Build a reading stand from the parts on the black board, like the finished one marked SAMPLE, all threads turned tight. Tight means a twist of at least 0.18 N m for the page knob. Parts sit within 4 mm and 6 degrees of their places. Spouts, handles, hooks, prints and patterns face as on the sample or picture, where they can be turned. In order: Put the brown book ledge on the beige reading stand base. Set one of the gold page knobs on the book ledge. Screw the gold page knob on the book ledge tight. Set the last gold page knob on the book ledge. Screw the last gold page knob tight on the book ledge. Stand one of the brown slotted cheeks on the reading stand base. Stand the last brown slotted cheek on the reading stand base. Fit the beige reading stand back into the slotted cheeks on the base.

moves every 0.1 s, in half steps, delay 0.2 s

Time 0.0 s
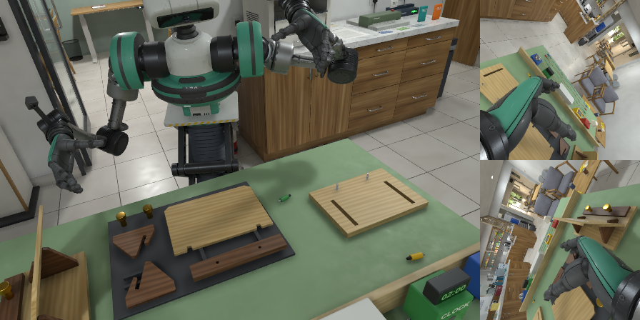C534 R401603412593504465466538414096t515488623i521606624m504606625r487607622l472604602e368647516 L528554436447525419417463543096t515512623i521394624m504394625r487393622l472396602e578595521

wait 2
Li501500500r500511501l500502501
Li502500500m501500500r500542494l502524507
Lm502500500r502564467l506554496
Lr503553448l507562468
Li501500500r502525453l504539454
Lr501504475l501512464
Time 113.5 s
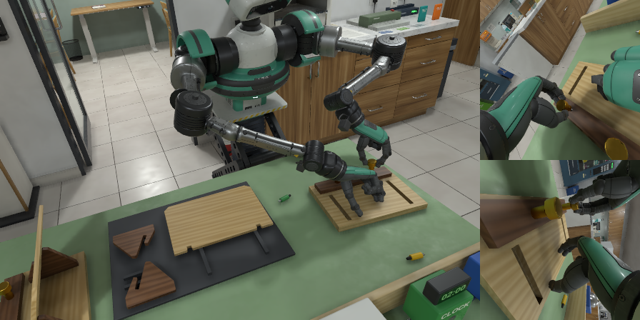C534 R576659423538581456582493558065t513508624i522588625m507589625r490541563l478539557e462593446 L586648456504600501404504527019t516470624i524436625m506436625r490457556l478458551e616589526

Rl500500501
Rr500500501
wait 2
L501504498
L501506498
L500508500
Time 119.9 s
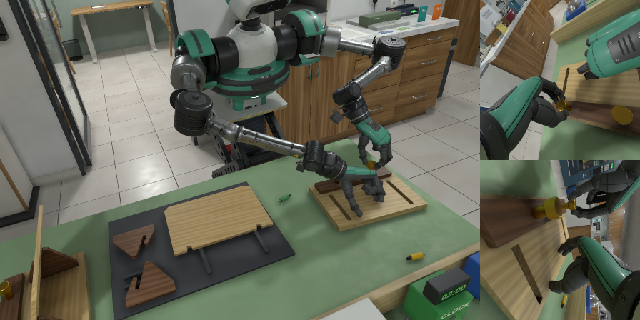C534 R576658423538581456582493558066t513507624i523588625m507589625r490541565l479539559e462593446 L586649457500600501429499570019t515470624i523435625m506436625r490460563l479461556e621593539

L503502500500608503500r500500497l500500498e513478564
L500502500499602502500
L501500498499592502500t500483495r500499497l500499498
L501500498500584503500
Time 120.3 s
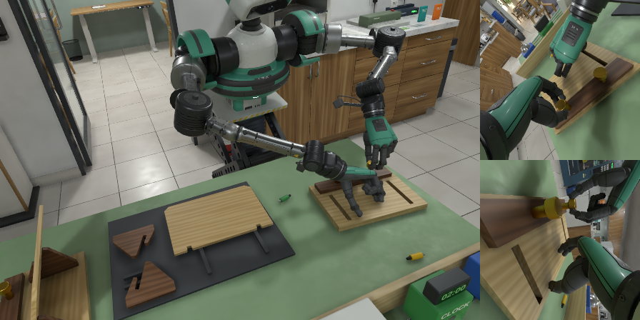C534 R576658423538581456582493558066t513507624i523589625m507589625r490541565l479539559e462593446 L586649457500600502499498600019t516469624i524435625m506436625r490460559l479460554e626589554

L501500498500582503500e499500486
L501500498499584502500i499509497r500499499l500499499
L501500498500588500500
L501500498500598500500
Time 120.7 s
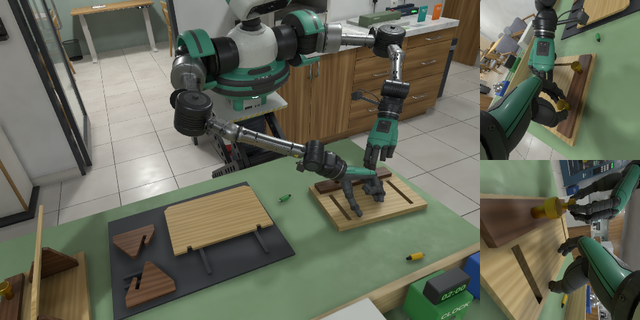C534 R576658423538581456582493558066t513507624i523588625m507589625r490541565l479539559e462593446 L586649457500600501557499582019t515469624i524435625m506436625r490459557l478459552e626587555

L501500498502606501500t500484495i498508498r499499499e477514419
L500500500502608501500
L498500499500602500500
L498500499500590500500e460500421
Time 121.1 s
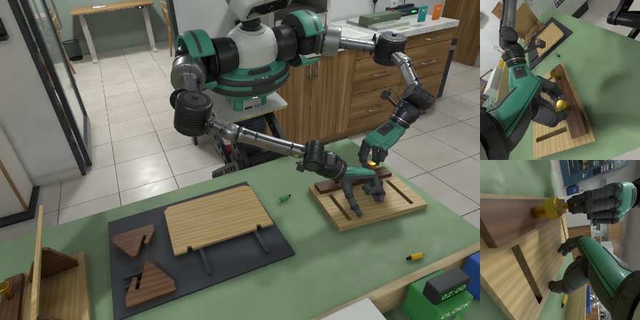C534 R576658423538581456582493558066t513507624i523588625m507589625r490541565l479539559e462593446 L587649456499600501597500524019t515469624i524435625m506436625r490458556l478458551e623591542

L500500500500572500500t500492498i500504499m500504499
L500500500500550500500t500499500i500499500m500499500
L500500500501528498500t500501500
L500500500501512498500t500501500i500498500m500498500
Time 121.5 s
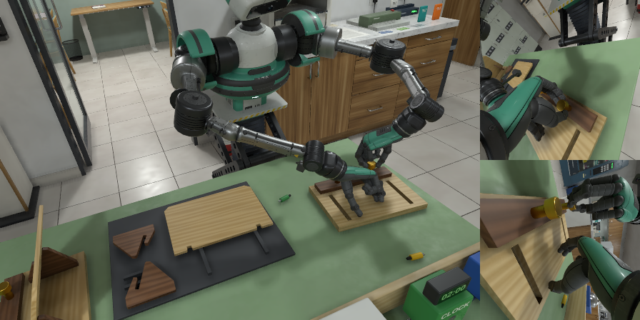C534 R576658423538581456581493558066t513507624i523589625m507589625r490541565l479539559e462593446 L586649456498600500594501465020t515470624i524435625m506436626r490458556l478458551e615592526

Lt500501500i500497500m500498500
Lt500501500i500496500m500497500
Lt500502499i500498500m500497500
Lt500502499
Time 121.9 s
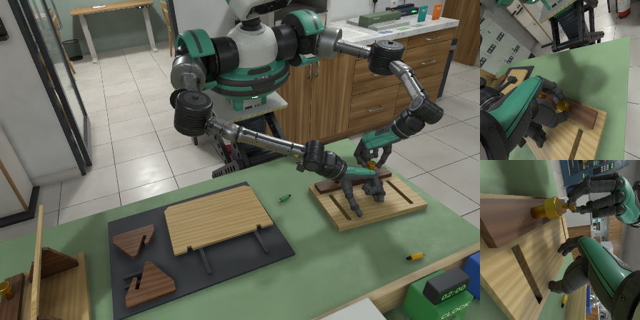C534 R576658423538581456581493558066t513507624i523588625m507589625r490541565l479539559e462593446 L586649456499600501590501457025t515473625i524432625m506434626r490458556l478458551e613592523

L503500500500490500500i500501500
L503500500500470500500m500499500r500500503l500501502
L501502498500444500500r500501504l501503503
L500502500500422500500i500499500r501503504l501502505e539496568
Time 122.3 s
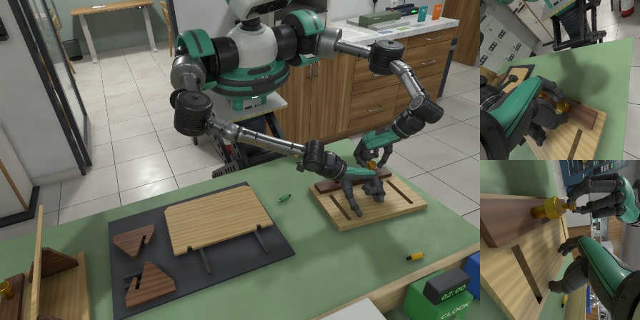C534 R576658423538581456582493558066t513507624i523589625m507589625r490541565l479539559e462593446 L586649456499600501592501462029t515475624i524431625m506431626r490458556l478458551e613592524

L502500501498406499500r500501505l500501503
L502500501498398499500r500501505l500500502
L502500501499396502500t500501501l500500502e529484589
L500500500499398502500
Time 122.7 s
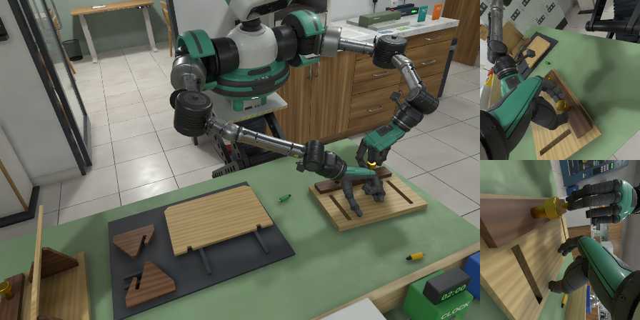C534 R576658423538581456581493558066t513507624i523588625m507589625r490541565l479539559e462593446 L586649456500600501598499520029t515475624i524431625m506431626r490460562l478461556e621591536

L500498500497402500500r500500502l501500502
L497500500497410500500l501500502
L498498499499418502500
L498502499502418501500
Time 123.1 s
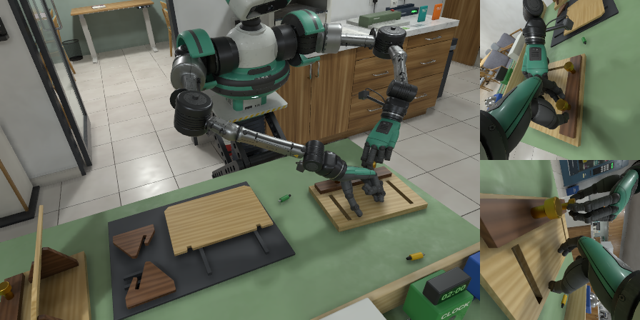C534 R576658423538581456581493558066t513507624i523588625m507589625r490541565l479539559e462593446 L586649457500600501560499580030t515476625i524430625m506431626r490460565l478461558e626588552

L498502499500414500500e499522502
L500500497498408499500
L501500498500400500500
L501498496500394500500
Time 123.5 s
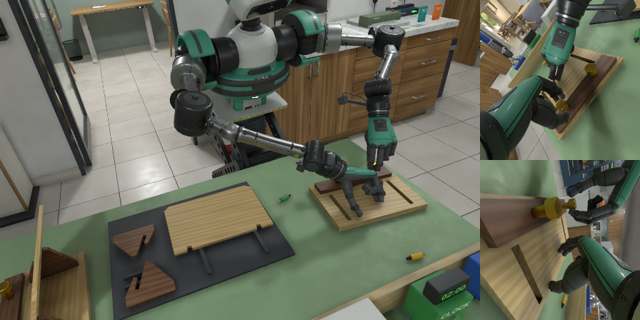C534 R576658423538581456582493558067t513507624i523588625m507589625r490541565l479539559e462593446 L586650457499600501503499600030t515476625i524430625m506431626r490460566l479461559e626588556

L500500497501392498500
L500502497501394498500t500495500i500503500m501504500
L500500497501404498500t500494500i500504500m501506500e465520415
L500502500503420497500t500494500i500504500
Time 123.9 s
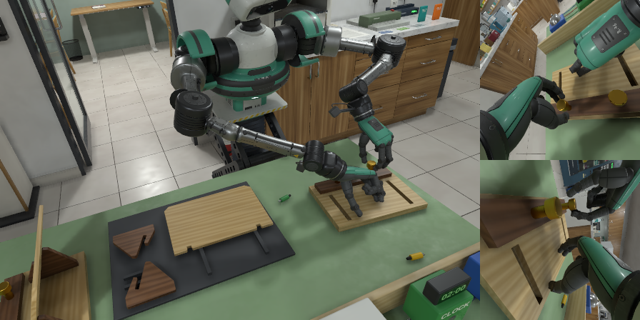C534 R576658423538581456582493558067t513507624i523588625m507589625r490541565l479539559e462593446 L586649457498600500433499575030t515476625i524431625m506431626r490460566l479461559e623594546

L500500500503442497500i500505500
L500502500503468500500t501492498i500502499m499503498r500500499
L500502500503506500500t502486496i499505499m499507497r500500497l500500498
L500502500503540500500t503484494i499505498m499508496l501500497
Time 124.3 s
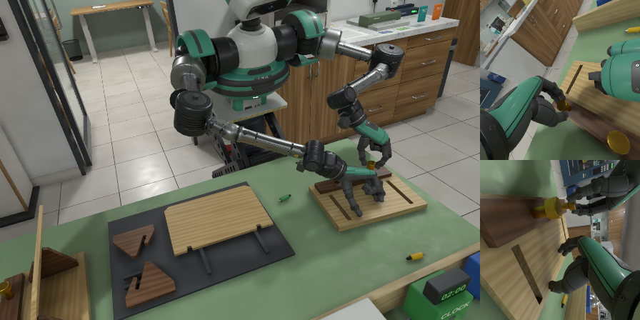C534 R576658423538581456582493558066t513507624i523589625m507589625r490541565l479539559e462593446 L586649456500600500405500532022t514471625i524435626m507435626r490460566l479461559e617598532

L503502500500570500500i499507498r500500497e530480557
L503502500500590500500t502484495i499508498m500508497r500500497l501499497
L501500498502602501500t501483495r500500497
L500500500502606501500r500500497l500500498
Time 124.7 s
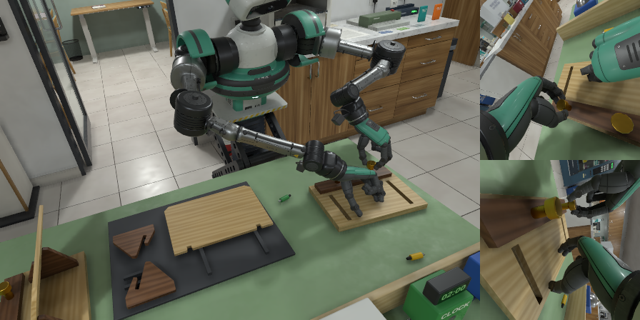C534 R576658423538581456582493558066t513507624i523589625m507589625r490541565l479539559e462593446 L586649457500600501422499562019t516470624i524435625m506436625r490460563l479461556e620596537

L500500500499608502500r500500497l500500498e518476574
L500502500500606503500l500500498e514468554
L500502500500596503500r500499497l500499498
L500500500499588502500
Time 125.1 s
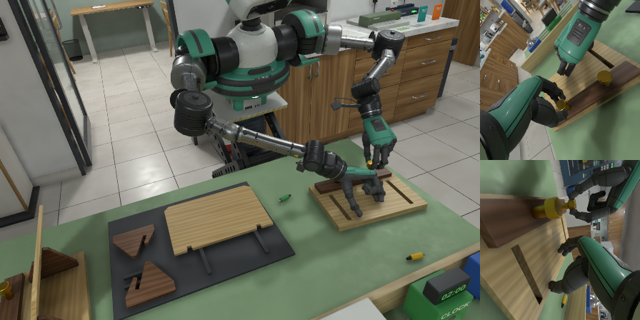C534 R576658423538581456581493558067t513507624i523588625m507589625r490541565l479539559e462593446 L586649457500600501488499599019t515469624i524435625m506436625r490460559l479460554e625592553

L501500498499584502500
L501500498500584500500t501484495r500499499l500499499
L500500500500588500500
L500500500502596501500
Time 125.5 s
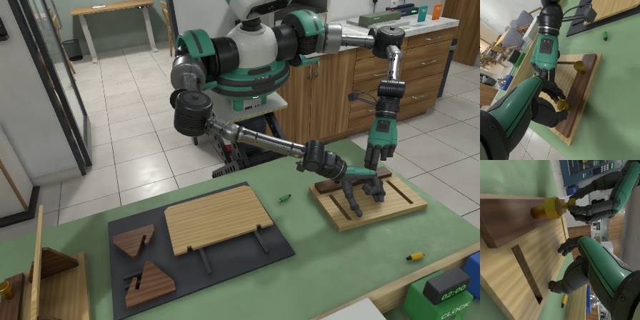C534 R576658423538581456581493558067t513507624i523588625m507589625r490541565l479539559e462593446 L586649457500600500543500590019t515469624i524435625m506436625r490459557l478459552e626589556

L498500499502604501500i498509497r499499499e480514425
L498500499500608500500
L498500499500606500500
L500500500500596500500
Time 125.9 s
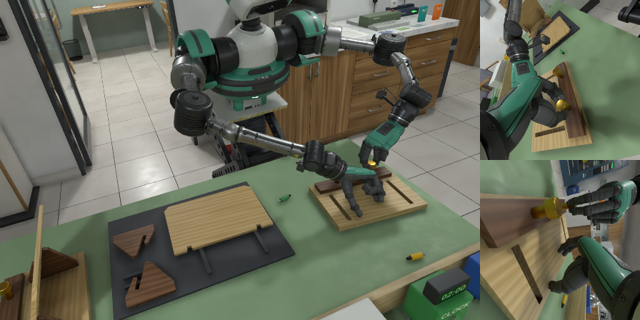C534 R576658423538581456582493558067t513507624i523589625m507589625r490541565l479539559e462593446 L586649456499600501591500542019t515469624i524435625m506436625r490458557l478459551e623592545

L500500500500582500500t501488496i499506498m500506498r500499500e463496426
L500500500501560498500t500496499i500502500m500502500
L500500500501536498500t501500500i500499500m500499500r500501500
L500500500501498498500t500501500i500498500m500498500r500501500
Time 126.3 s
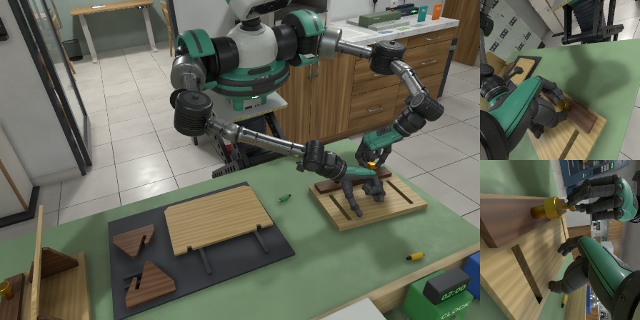C534 R576658423538581456582493558067t513507624i523589625m507589625r490541565l479539559e462593446 L586649456498600500595501469020t514470624i523435625m506436625r490458556l478459551e616593528

L502500501500462497500t500501500i500497500m500497500
L502500501500432497500t500501500i500497500m500497500
L502502501500412500500t500501500m500497500e541496578
L503502500499400502500i499500500
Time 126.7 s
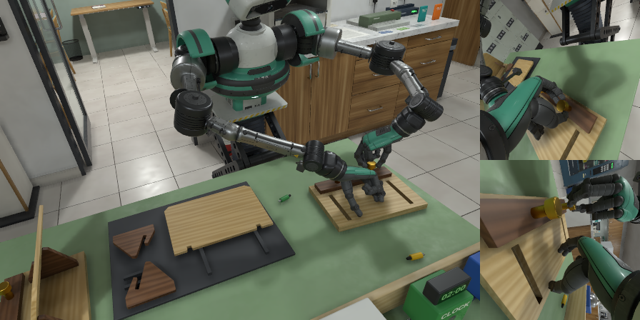C534 R576658423538581456582493558067t513507624i523589625m507589625r490541565l479539559e462593446 L586649456500600500598500478025t514473624i523433625m506434625r490458556l478459551e615593527

L503500500499394502500i500501500
L500498500500394500500t501502500i501500500m500499500r500500503l500501501
L500500500498398499500i501499500r500501504l501502505e518476571
L500500500497406500500
